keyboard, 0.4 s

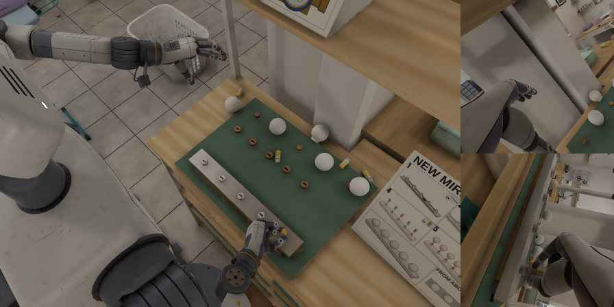R 29 950 313, 82 51 27, -29 -4 96, 4, tips 16 32 125, 16 58 125, 6 44 66, -10 42 59, -21 40 53. L -150 718 716, 49 86 14, -83 51 -23, 96, tips 15 12 123, 21 -106 124, 4 -106 125, -13 -107 122, -28 -104 102. Base. Camera 1022, -10 85 52, 99 12 0

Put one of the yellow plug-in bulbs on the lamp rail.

R> z7 thumb 0 -11 1 index -1 11 2 middle 0 0 1 ring 0 0 1
